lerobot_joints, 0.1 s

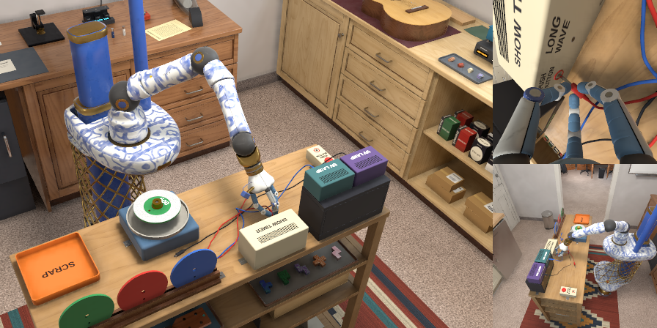R joints -48 55 -51 92 78 32 153, 671 157 57, 53 9 -84, -84 24 -50, 12, tips 0 -16 147, 12 6 148, -12 5 148. Torso joints 542. Base. Camera 1575 -841 1385, -55 53 -64, 66 75 5
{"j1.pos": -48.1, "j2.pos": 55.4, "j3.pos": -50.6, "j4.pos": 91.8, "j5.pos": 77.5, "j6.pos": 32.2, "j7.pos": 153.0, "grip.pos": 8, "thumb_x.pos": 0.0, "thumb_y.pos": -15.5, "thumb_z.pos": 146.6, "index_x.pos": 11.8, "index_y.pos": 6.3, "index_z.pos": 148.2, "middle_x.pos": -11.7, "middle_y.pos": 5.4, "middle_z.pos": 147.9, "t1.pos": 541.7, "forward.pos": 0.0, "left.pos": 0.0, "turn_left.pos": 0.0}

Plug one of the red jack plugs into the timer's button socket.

{"j1.pos": -47.7, "j2.pos": 55.8, "j3.pos": -50.7, "j4.pos": 90.8, "j5.pos": 77.2, "j6.pos": 32.6, "j7.pos": 153.6, "grip.pos": 0, "thumb_x.pos": 0.0, "thumb_y.pos": -15.5, "thumb_z.pos": 146.6, "index_x.pos": 3.8, "index_y.pos": 5.3, "index_z.pos": 144.9, "middle_x.pos": -3.2, "middle_y.pos": 4.1, "middle_z.pos": 144.4, "t1.pos": 541.8, "forward.pos": 0.2, "left.pos": -0.1, "turn_left.pos": 0.0}
